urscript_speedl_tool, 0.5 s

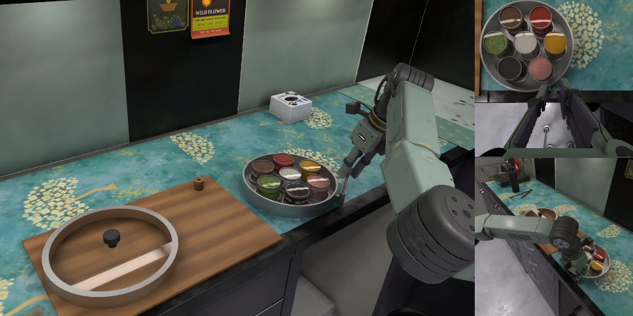R 289 501 816, -21 94 27, 79 0 61, 20. Camera 1440, 4 51 86, 100 -7 0

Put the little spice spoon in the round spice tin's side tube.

speedl(in_tool([-0.012, 0.001, 0.029, 0.00, 0.00, 0.00]), a=5)
rq_move(217)
